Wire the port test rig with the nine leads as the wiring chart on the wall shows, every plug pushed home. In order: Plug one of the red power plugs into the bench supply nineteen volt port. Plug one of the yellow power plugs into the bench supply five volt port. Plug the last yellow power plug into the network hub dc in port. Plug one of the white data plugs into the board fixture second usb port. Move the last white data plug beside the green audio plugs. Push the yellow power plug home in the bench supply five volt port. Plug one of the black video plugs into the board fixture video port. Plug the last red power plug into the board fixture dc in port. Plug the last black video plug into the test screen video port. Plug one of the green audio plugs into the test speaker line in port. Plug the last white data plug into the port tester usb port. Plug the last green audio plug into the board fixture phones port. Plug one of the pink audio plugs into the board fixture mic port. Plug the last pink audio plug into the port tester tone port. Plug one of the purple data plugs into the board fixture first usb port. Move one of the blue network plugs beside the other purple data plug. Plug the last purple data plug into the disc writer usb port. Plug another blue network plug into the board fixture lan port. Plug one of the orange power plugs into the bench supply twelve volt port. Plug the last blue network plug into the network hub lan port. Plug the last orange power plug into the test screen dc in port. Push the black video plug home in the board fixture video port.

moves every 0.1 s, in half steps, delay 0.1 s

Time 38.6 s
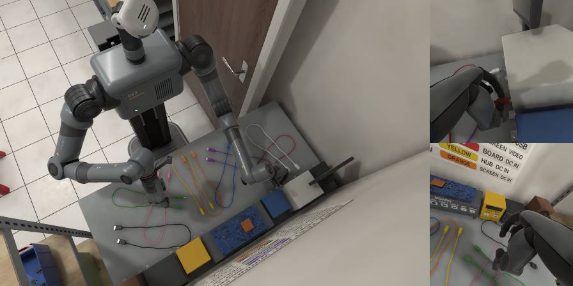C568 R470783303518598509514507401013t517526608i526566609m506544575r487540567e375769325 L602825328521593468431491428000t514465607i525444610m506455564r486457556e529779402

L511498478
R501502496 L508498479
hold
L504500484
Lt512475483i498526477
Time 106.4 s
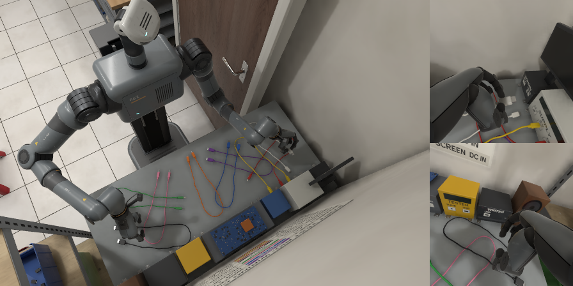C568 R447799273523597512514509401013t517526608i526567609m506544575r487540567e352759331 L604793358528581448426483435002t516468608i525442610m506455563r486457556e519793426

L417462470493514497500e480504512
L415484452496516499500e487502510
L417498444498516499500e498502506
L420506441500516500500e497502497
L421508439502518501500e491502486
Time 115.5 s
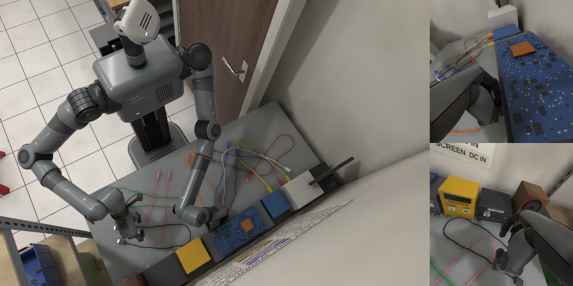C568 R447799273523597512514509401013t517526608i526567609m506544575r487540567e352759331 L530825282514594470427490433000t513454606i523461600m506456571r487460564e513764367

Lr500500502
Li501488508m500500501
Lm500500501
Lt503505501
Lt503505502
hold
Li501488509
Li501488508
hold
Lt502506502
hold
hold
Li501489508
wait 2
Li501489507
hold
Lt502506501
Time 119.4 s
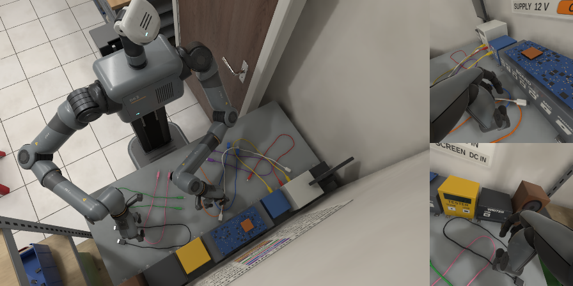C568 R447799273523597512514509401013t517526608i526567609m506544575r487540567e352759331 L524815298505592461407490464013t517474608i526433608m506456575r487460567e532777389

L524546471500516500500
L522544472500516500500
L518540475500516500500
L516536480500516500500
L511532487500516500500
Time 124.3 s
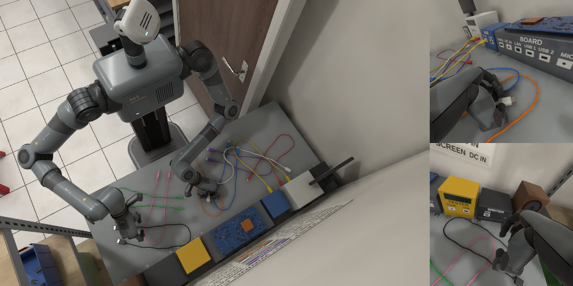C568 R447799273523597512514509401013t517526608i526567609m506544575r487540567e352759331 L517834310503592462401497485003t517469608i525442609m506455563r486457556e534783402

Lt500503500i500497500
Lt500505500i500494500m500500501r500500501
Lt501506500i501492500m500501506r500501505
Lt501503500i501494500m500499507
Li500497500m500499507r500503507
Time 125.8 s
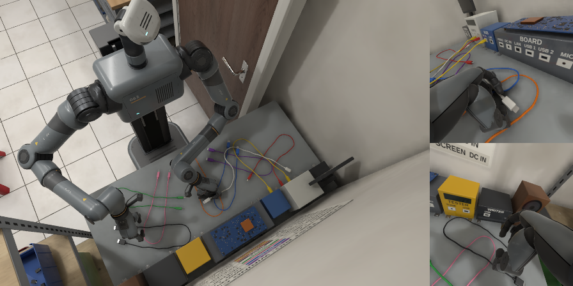C568 R447799273523597512514509401013t517526608i526567609m506544575r487540567e352759331 L517834310503592462401497485013t517474608i526433609m506456574r487460567e534783402

hold
L499488502
L499474502500504500500
L503468499502522501500e535482509
L504470495504544501500e555470519
L504480495505556504500e560466528
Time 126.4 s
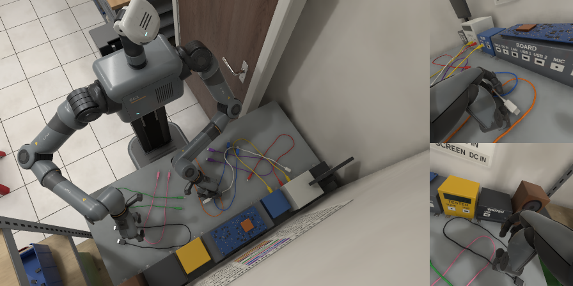C568 R447799273523597512514509401013t517526608i526567609m506544575r487540567e352759331 L517829310498593462400497497013t517474608i526433609m506456574r487460567e537781403

L502488494505562504500e559462529
L503496493506564502500e556458528
L503502493506564502500e550456526
L501510492505562504500e543458521
L500518494505558504500e535462514
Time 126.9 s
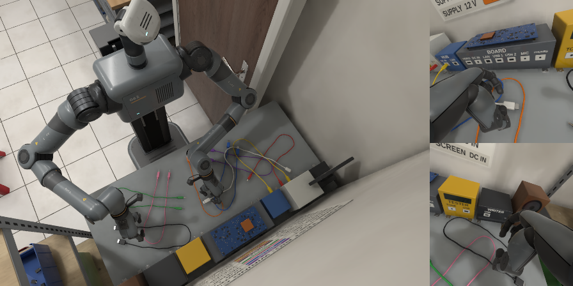C568 R447799273523597512514509401013t517526608i526567609m506544575r487540567e352759331 L517827308477594475415493553013t517474608i526433609m506456574r487460567e553770410

L502512494503538503500
L503504499
hold
hold
L501514498500500500500
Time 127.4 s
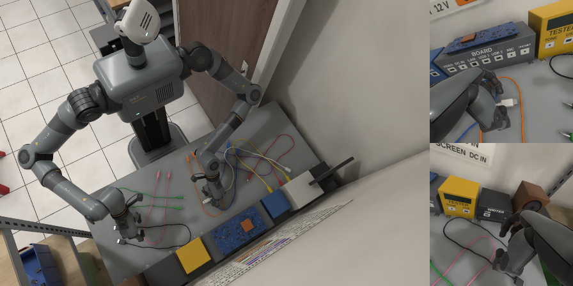C568 R447799273523597512514509401013t517526608i526567609m506544575r487540567e352759331 L517829308470594482429491570013t517474608i526433609m506456574r487460567e558765412

L501526498500502500500
L500526500500504500500
L501520498500504500500
L500512500
hold
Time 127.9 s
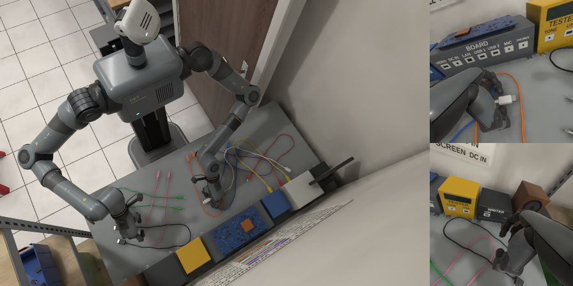C568 R448799273523597512514509401013t517526608i526567609m506544575r487540567e352759331 L517835307470594483431491572013t517474608i526433609m506456574r487460567e556766412

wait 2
Lt500495500i500505500
hold
Li500506500
Li500506499
Li500506500
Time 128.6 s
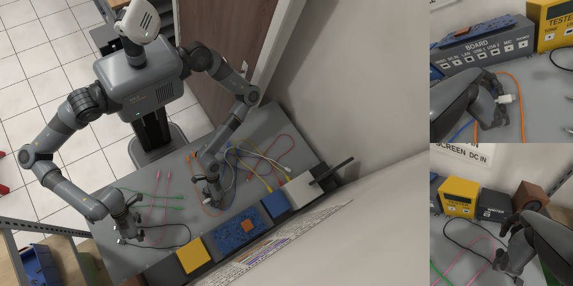C568 R447799273523597512514509401013t517526608i526567609m506544575r487540567e352759331 L517835308470594483431491572007t517470608i525438609m506456574r487460567e556767412

Lt500501500i500501500
Lt501492496i499508495m500500499r500500499
Lt503481489i499517487m500500497r500500497
Lt504474484i498523481
Li498523482m500500497r500500497
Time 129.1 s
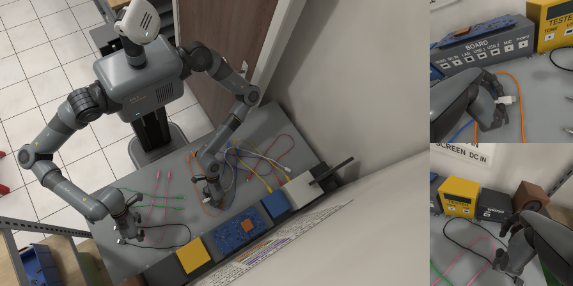C568 R447799273523597512514509401013t517526608i526567609m506544575r487540567e352759331 L517835308470594483431491572003t517469607i525442609m506456573r487460566e556767412

Lt505473484i498525481m500500497r500500497
Li498526481m500500497r500500497
Li498526480m500500497r500500497
Lm500500497r500500497
hold
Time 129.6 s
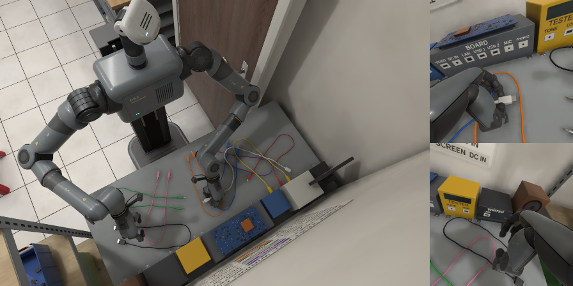C568 R447799273523597512514509401013t517526608i526567609m506544575r487540567e352759331 L517835308470594483431491572003t517468608i525442610m506456568r487460561e556767412

L500490500i498526479m500500497r500499498
L501472498
L501464496498486499500
L504470495498462499500m500499498r500499499e486512486
L506478490499446497500e471524474
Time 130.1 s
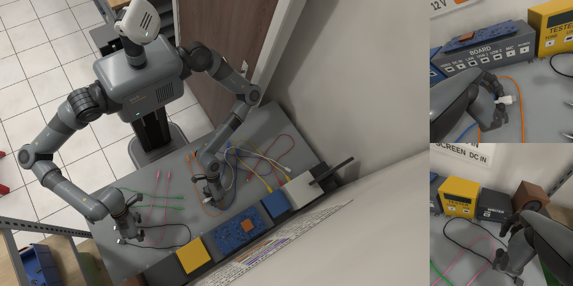C568 R448799273523597512514509401013t517526608i526567609m506544575r487540567e352759331 L517830307471594481428491569003t517468608i525442610m506456565r487459558e556766412

L506482483499442497500e461532463
L507488481499440497500e455532457
L509490478499440497500e451528449
L511492476500440496500e444524444
L511494476500440496500e439518440
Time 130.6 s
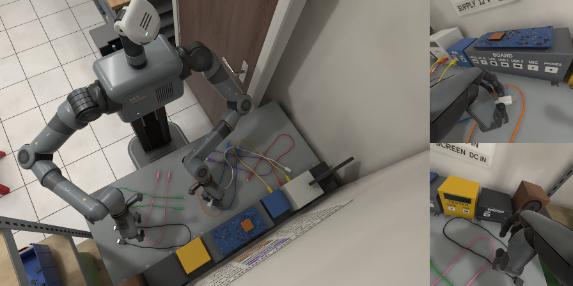C568 R447799273523597512514509401013t517526608i526567609m506544575r487540567e352759331 L520826302486594469403493522003t517468608i525442610m506455563r487458557e546773402

L509494478500440496500e438512439
L509496478500440496500e436506439
L508498479501440496500e434500438
L507496481501440496500e432490437
L503496486501454496500
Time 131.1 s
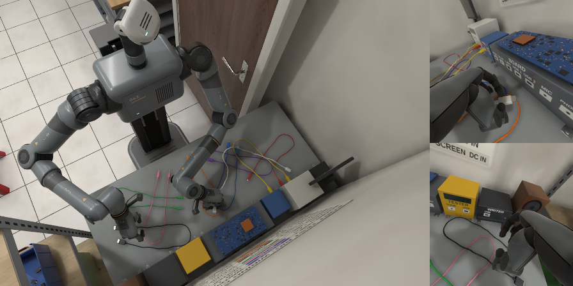C568 R447799273523597512514509401013t517526608i526567609m506544575r487540567e352759331 L524825296508594468406496466003t517468608i525442610m506455563r487458557e529776386

L500498496501480498500
hold
hold
L502500501
hold
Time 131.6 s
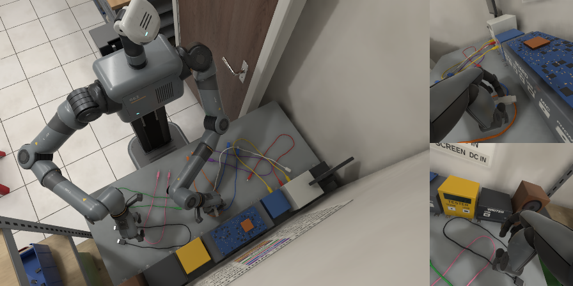C568 R447799273523597512514509401013t517526608i526567609m506544575r487540567e352759331 L524824295516594471415498447003t517468608i525442610m506455563r487458557e522775380

L501500496500498500500
L505502487500492500500
L507504481498488499500
L508502479498486499500
L507502481500486500500
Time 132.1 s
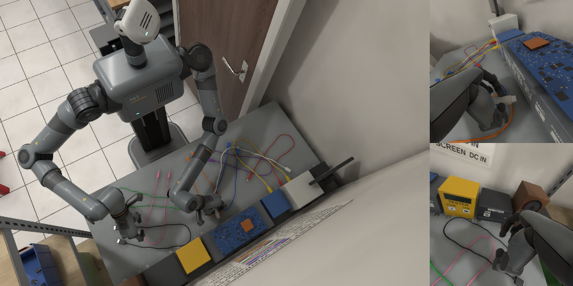C568 R448799273523597512514509401013t517526608i526567609m506544575r487540567e352759331 L525825292518594472418498443003t517468608i525442610m506455563r487458557e520773377

L506500483500486500500
L505500487498486499500
L504500489497486501500
L506500490497488501500i498526477r500499499e492480477
L505498491e501482481
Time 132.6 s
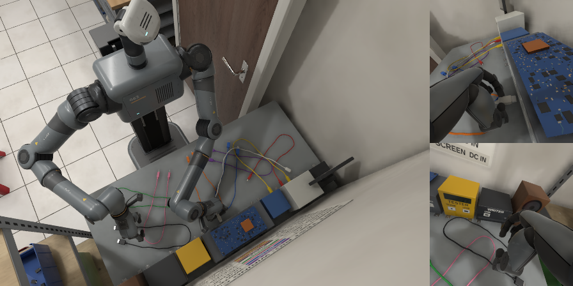C568 R447799273523597512514509401013t517526608i526567609m506544575r487540567e352759331 L527826288521594474427498432003t517468608i525442610m506455563r487458557e514768370

L505498491500498500500e501484487
L505498491e498486489
L506496490e500488489
Le500492494
hold
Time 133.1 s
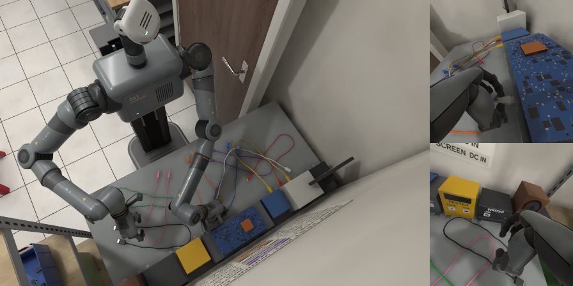C568 R447799273523597512514509401013t517526608i526567609m506544575r487540567e352759331 L528825286522594474429498430003t515468608i525442610m506455563r486457556e513764367

L502500494
hold
hold
L502500490500494500500
L502500484500484500500e465466469
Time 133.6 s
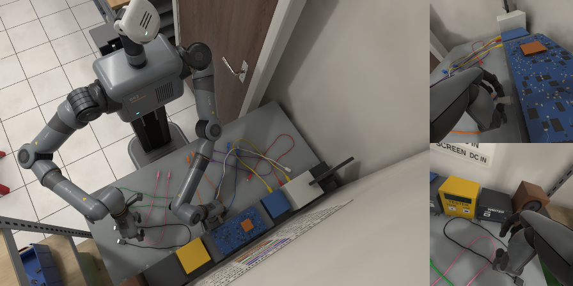C568 R447799273523597512514509401013t517526608i526567609m506544575r487540567e352759331 L529825286522594474429497430003t514468608i525442610m506455563r486457556e514764367

L494510483504484501500e443448459
L498508482503486499500e426440459
L507494481498490499500e440450472
L509488482496496500500t508475484i498526478e475470486
L508490484e497482492
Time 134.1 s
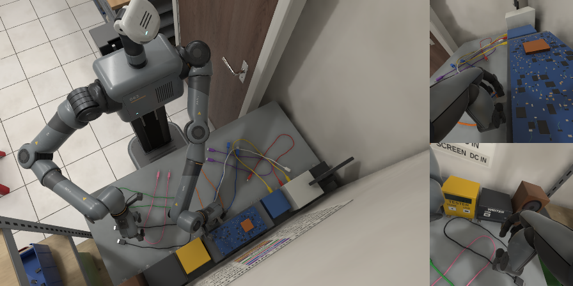C568 R447798274523597512514508401013t517526608i526567609m506544575r487540567e352759331 L528827284526594479439499421001t512466607i525441610m506455563r486457556e500752358

Le504490495
hold
hold
R499502497
hold
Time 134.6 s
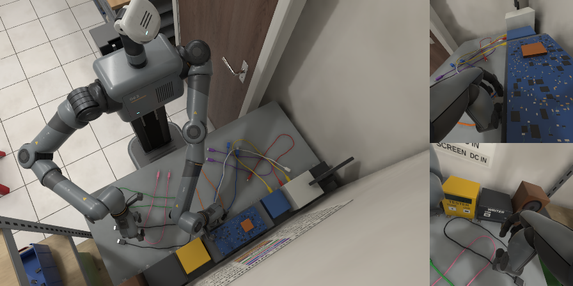C568 R448798273523597512514509401013t517526608i526567609m506544575r487540567e352759331 L529825283526594478440498420001t511465606i525441610m506455563r486457556e500750357

Lt508482490i498522484
Lt503493497i499508496
L502496494t500501500i500499500
Lt500502500e516508504
L499502502t500503500i500499499
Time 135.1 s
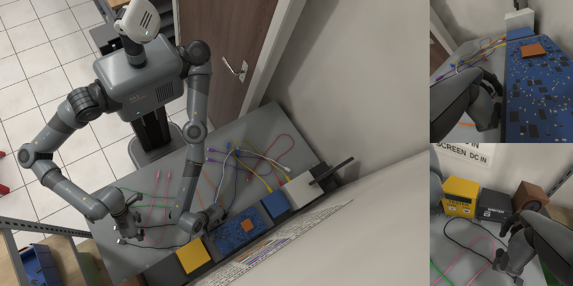C568 R447799274523597512514509401013t517526608i526567609m506544575r487540567e352759331 L529825283526594478440498420001t511464606i525440611m506455563r486457556e500750357

L494506510499508502500t500504500i500499499e564538523
L492502516499516504500t501506500i501495499m500501502r500501502e578550537
L492500521496518505500t503505502m500501505r500501505e576546542
L489504524496522505500t505503502i501497499m500500506r500501505
R503500499 L491506522496518505500i500500499m500500506r500501505e555522534
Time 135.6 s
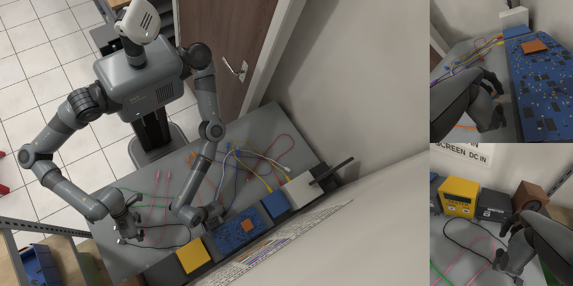C568 R447799273523597512514509401013t517526608i526567609m506544575r487540567e352759331 L527826286520594473431494428010t513472607i526434610m506456566r487458559e516759364

Lt503500500i500501499m500500506r500501505
R498500499 L499502502t502500500m500501505r500501505
Li500501500
Lm500500502
Lm500500501
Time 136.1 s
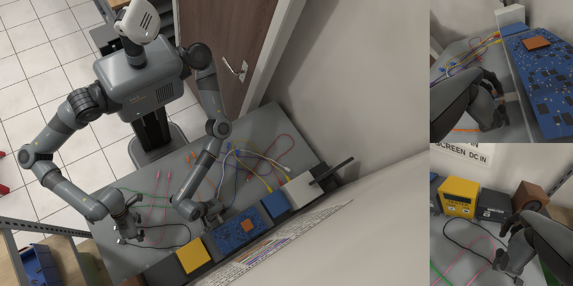C568 R447799273523597512514509401013t517526608i526567609m506544575r487540567e352759331 L526826288517594471427492432010t517472607i526435609m506456574r487459566e523762369

L499498502500502500500t500502500i500498500
L499488508500506500500
L499478515500512500500
L500472522498516499500
L501470530496516499500
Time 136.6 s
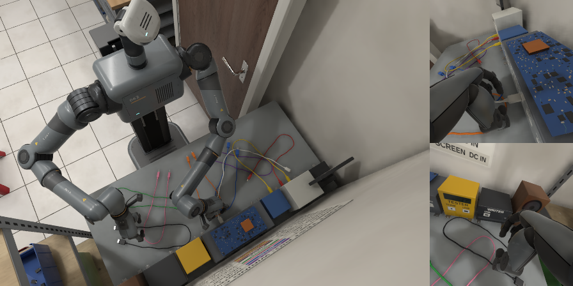C568 R447799273523597512514509401013t517526608i526567609m506544575r487540567e352759331 L526823290515594469423492437012t517474607i526433609m506456575r487459566e527763371

L511470538494514498500
L521476547491512496500
L531484553489508496500
L540488556487506495500
L545490560485504494500e543522583
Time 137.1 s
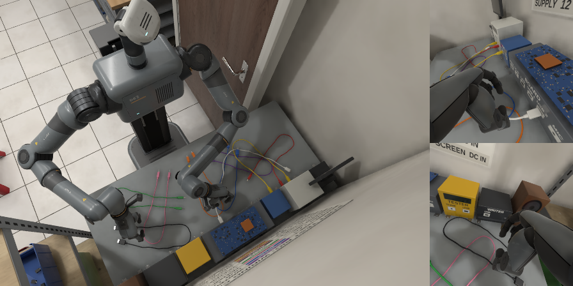C568 R447799273523597512514509401013t517526608i526567609m506544575r487540567e352759331 L531816302514590460416490447013t517474607i526433609m506456575r487459566e542766384

L546492563483502494500e528534594
L543494560485500494500e514536591
L537496549487500495500e504530579
R500500500 L522498528e499518547
hold
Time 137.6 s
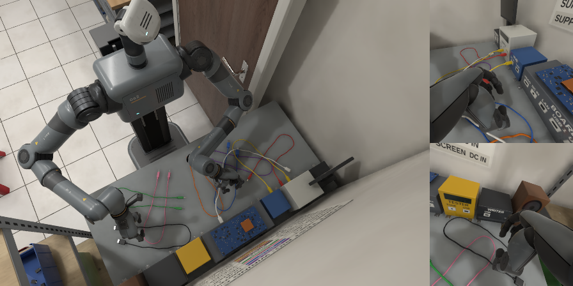C568 R447799273523597512514509401013t517526608i526567609m506544575r487540567e352759331 L543814316517583447414486451013t517474607i526433609m506456575r487459566e549773408

hold
hold
L500500500498500499500
hold
Le487516506
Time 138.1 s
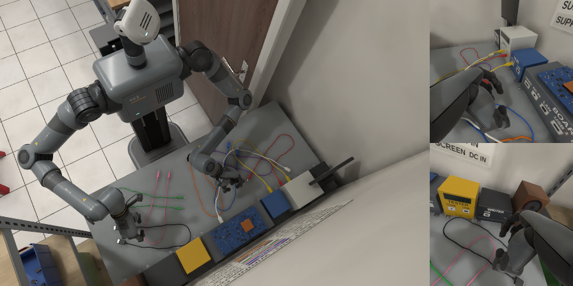C568 R447799273523597512514509401013t517526608i526567609m506544575r487540567e352759331 L543814316517583447414486451013t517474607i526433609m506456575r487459566e549774410

Le461540513
Le440554517
Le429554518
Le424548514
Le421542510
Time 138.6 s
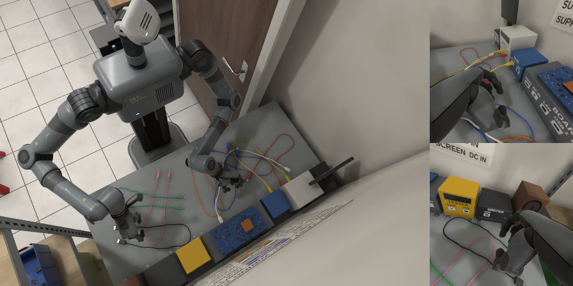C568 R447799273523597512514509401013t517526608i526567609m506544575r487540567e352759331 L543814316517583447414486451013t517474607i526433609m506456575r487459566e537784413

Le415538508
Le421530504
hold
Le485504501
hold
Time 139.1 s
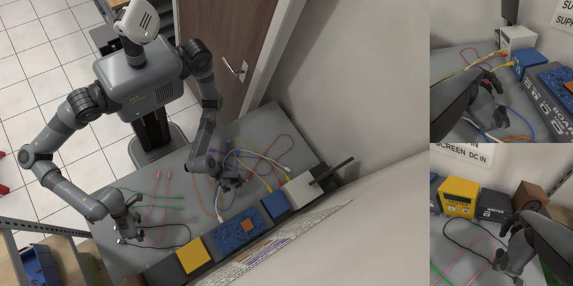C568 R447799273523597512514509401013t517526608i526567609m506544575r487540567e352759331 L543814316517583447414486451013t517474607i526433609m506456575r487459566e518793415

hold
hold
L517502511502494501500
L537504521504486501500
L551506530506480502500
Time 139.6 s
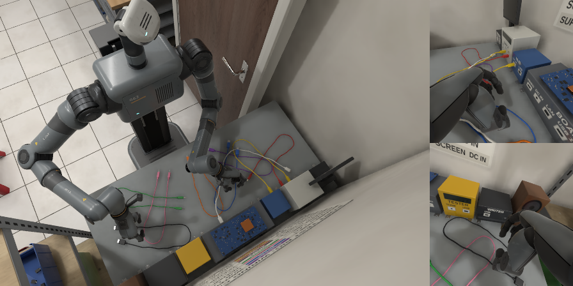C568 R447799273523597512514509401013t517526608i526567609m506544575r487540567e352759331 L546814318519583448416486448013t517474607i526433609m506456575r487459566e518793415

L561508536506478502500
L570510540506474502500e514496503
L577510545507470503500e517496500
L581508546507470505500e516494498
L585508548507468505500e519494495
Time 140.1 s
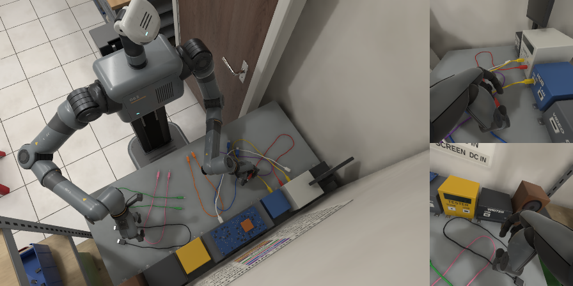C568 R447799273523597512514509401013t517526608i526567609m506544575r487540567e352759331 L565817329528587459431488428013t517474607i526433609m506456575r487459566e520792416

L586510550507468505500e520492493
L586510550507468505500e521490491
L583510547504468506500e525488486
L581510546504470506500e527486485
L573508543505472504500e527484485
